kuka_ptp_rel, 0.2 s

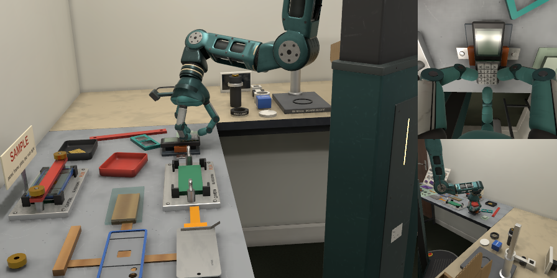R joints -18 -1 99 41 -99 92, 326 153 37, -2 0 -100, 38 -93 0, 33, tips 0 -26 137, 23 13 137, -18 11 135. Torso joints 756. Base. Camera -597 905 441, 71 -62 -33, -67 -74 -4

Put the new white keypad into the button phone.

PTP_REL {A1 0.00, A2 0.06, A3 -0.53, A4 -0.05, A5 0.35, A6 -0.31}
GRIP(18.0)
